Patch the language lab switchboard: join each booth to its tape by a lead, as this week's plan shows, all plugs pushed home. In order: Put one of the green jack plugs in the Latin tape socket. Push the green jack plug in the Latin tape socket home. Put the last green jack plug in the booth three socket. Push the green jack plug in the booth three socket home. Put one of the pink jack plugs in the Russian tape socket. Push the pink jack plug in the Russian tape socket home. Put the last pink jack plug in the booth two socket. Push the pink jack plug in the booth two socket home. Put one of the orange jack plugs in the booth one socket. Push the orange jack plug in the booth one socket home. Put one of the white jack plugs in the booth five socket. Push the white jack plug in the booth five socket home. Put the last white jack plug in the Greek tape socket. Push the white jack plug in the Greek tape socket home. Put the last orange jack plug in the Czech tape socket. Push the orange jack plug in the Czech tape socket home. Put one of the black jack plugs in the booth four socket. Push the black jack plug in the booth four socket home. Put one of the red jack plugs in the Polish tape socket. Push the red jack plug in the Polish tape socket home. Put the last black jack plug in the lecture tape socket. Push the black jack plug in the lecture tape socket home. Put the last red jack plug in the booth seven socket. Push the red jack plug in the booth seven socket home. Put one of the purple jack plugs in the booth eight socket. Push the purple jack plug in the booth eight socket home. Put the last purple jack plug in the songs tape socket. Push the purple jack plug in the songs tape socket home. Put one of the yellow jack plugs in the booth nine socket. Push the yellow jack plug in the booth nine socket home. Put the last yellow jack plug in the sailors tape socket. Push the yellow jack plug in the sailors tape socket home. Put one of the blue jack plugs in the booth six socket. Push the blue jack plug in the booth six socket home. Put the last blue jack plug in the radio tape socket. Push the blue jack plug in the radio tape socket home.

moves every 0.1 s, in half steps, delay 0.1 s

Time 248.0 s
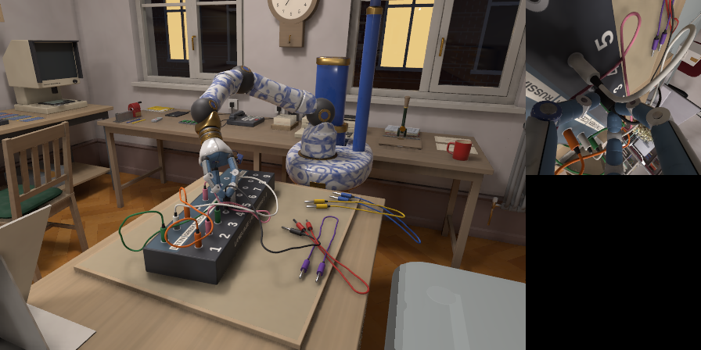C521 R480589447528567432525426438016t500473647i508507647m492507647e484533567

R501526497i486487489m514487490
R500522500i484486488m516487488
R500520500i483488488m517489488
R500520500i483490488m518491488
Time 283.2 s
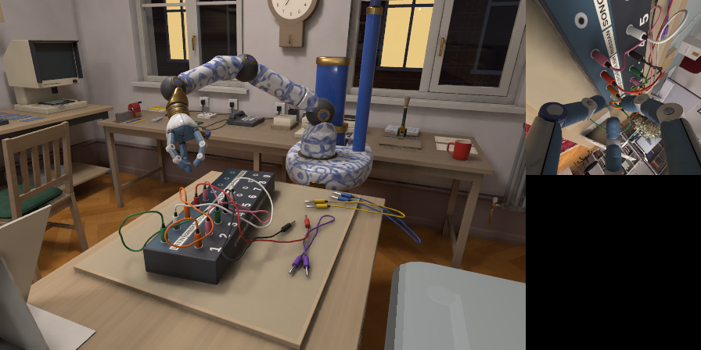C521 R455576467528568432526427437023t500480646i517510646m483510646e487524572

R509472525497490517500
R536480507495478532500
R562490492493468548500
R582500482494460559500
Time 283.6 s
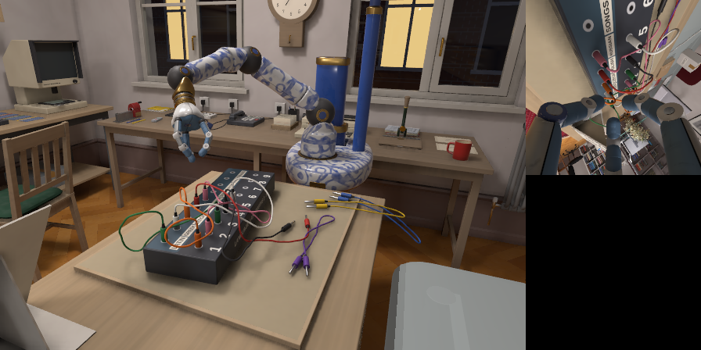C521 R460571470523571433546432443025t500479646i518510646m482510647e490517578

R593504477497456567500
R596504475499452568500
R596504475501450567500
R593504474504450564500
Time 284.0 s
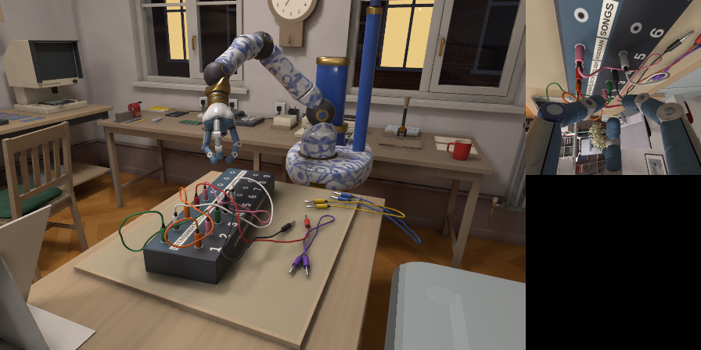C521 R479572465508577437588465468025t500479646i518510647m482510647e501505579

R595504473509450564500
R596506475510450563500
R596506475512448562500
R596504475517448561500
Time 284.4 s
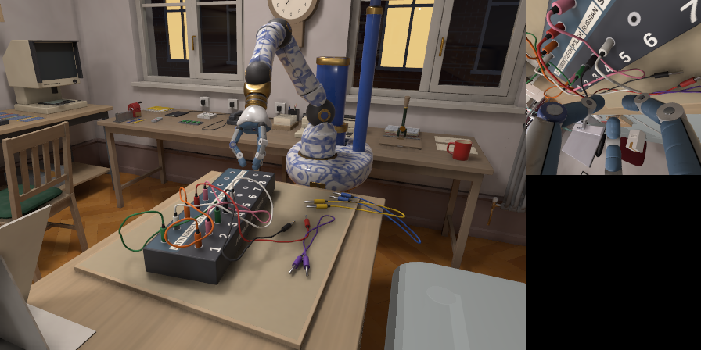C521 R499574460493581442599513505025t500479646i518510647m482510647e516494572

R593506474520450559500e566482454
R585516477521452553500
R575530479521456546500
R560550482517466537500
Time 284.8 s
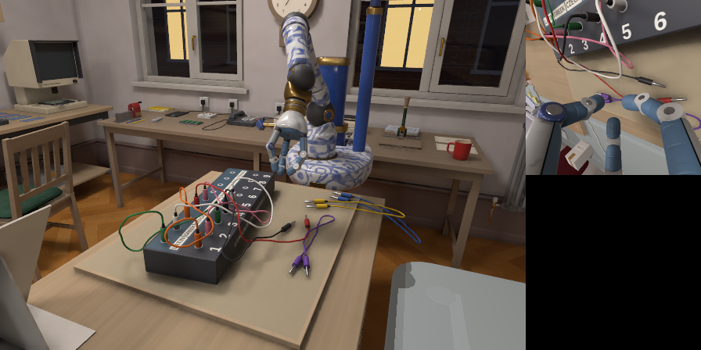C521 R520578454477583449573549548025t500479646i518510647m482510647e531490559

R544570487513476527500
R535582491511480519500
R531588492509482518500
R527584494508486516500
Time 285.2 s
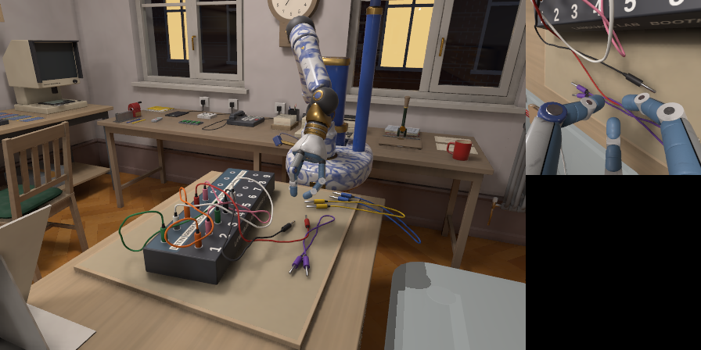C521 R528592452472583452556555562025t500479646i518510647m482510647e533494550

R523574494508488512500
R513552498504492507500
R506532498
R503516501501500502500
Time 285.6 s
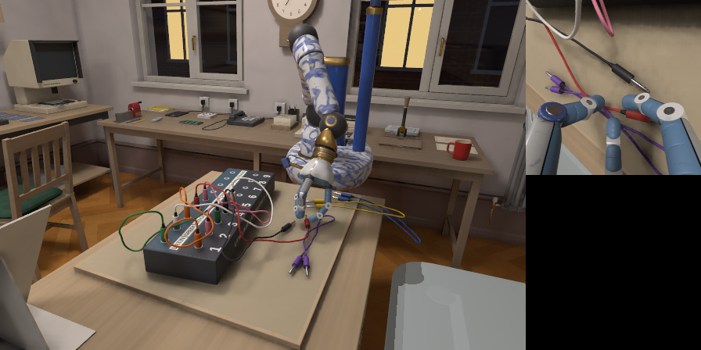C521 R532607451469583454547556568025t500479646i518510647m482510647e534501538

hold
R498500501500500500500
R498498501
R497498499
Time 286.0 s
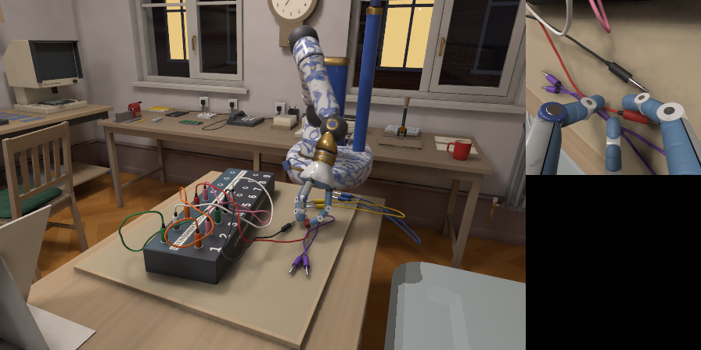C521 R532608451468583454546556569025t500479646i518510647m482510647e534501538

R488498496
R475500495500502500500e484506501
R471500496e481506501
R472500494500502500500
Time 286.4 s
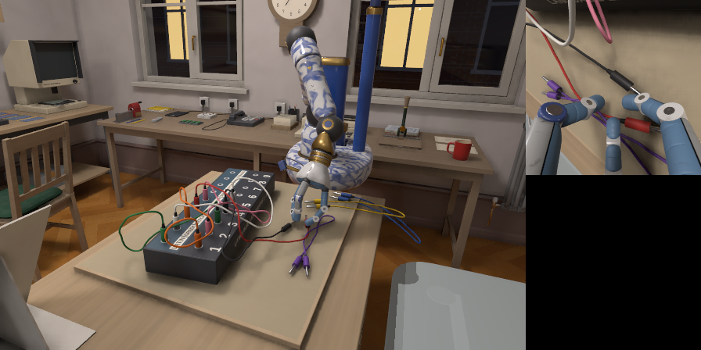C521 R528608450468583454547556568025t500479646i518510647m482510647e532502538

R472498494
R469498494500502500500
R471500496
R473502496500502500500
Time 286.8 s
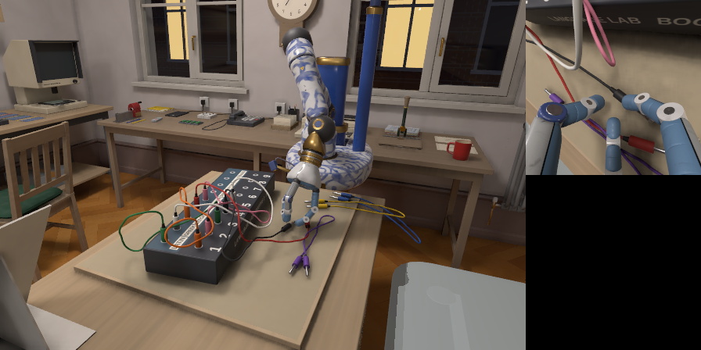C521 R521608449468583455548556568025t500479646i518510647m482510647e529503538

R483508497
R494516499
R500516500
R500514500
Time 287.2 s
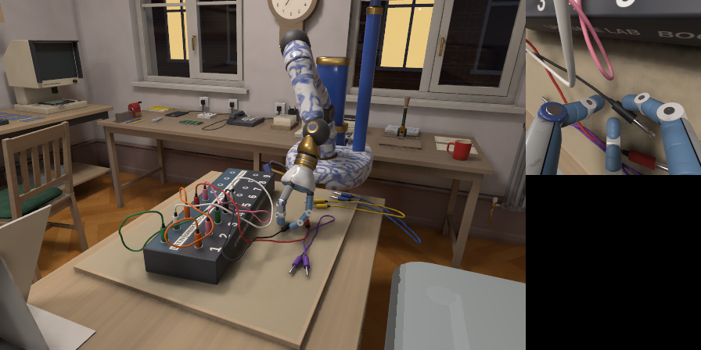C521 R519610448467583455548556568025t500479646i518510647m482510647e528504537

R500512500
R500510500
hold
hold
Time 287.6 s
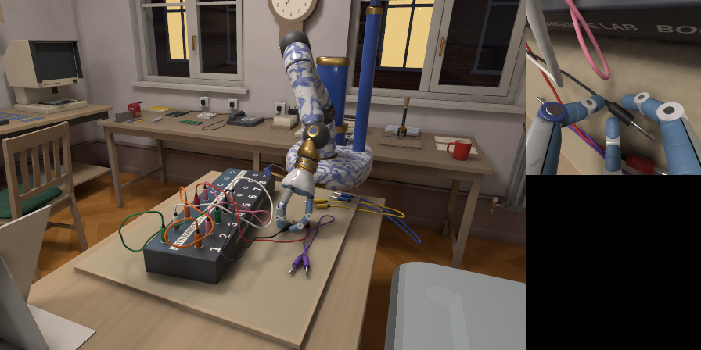C521 R519612448467583455548556568024t500479646i518509646m483509646e528505536

hold
Ri486493495m515492494
Ri485493494
Ri487494495
